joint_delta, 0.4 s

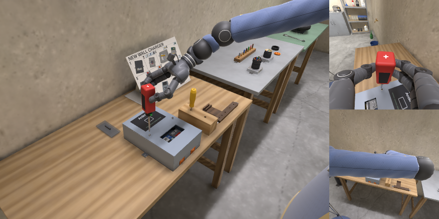R joints 82 78 -104 110 -21 26 150, 707 -331 303, 30 81 -51, 94 -35 0, 35, tips 0 -29 175, 15 29 178, -15 29 177. Torso joints 921. Base. Camera 202 212 790, 50 -63 -60, -77 -63 2

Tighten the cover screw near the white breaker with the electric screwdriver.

R490498498496506494485485t500531487i500472490m500474491
